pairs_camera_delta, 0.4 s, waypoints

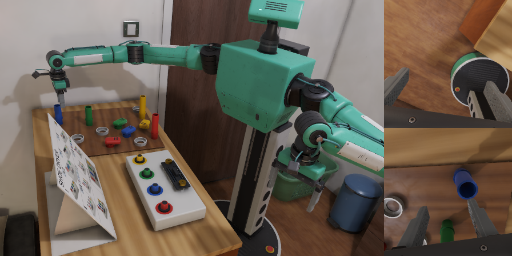R -621 -121 1494, -9 86 50, -48 -48 74, 57. L 270 182 861, -10 87 49, -70 -41 58, 110. Base. Camera 833, 11 -86 -49

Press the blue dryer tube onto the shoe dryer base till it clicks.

R: position x=-34 y=-8 z=+21 rotation rx=+0.3 ry=-0.2 rz=+0.4 | L: position x=+0 y=+0 z=+0 rotation rx=+0.1 ry=+0.0 rz=+0.0 | base forward=+0 left=+0 turn_left=+0.0
